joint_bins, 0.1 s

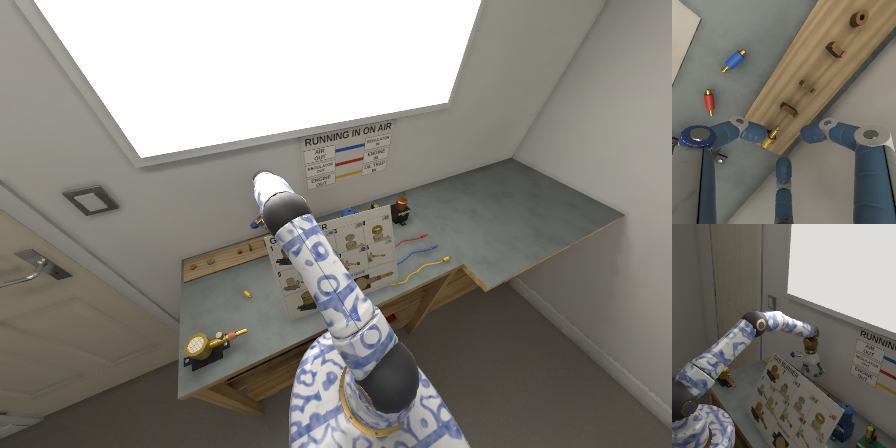R joints -15 57 -17 61 17 58 -6, 686 78 92, 11 1 -99, 99 9 11, 40, tips 0 -29 132, 24 14 132, -24 14 132. Torso joints 583. Base. Camera 14 118 759, 64 -29 -71, -42 -91 0

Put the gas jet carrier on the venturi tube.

134 136 128 114 129 137 130 74 128 128 128 128 128 128 128 128 128 128 128 128 128
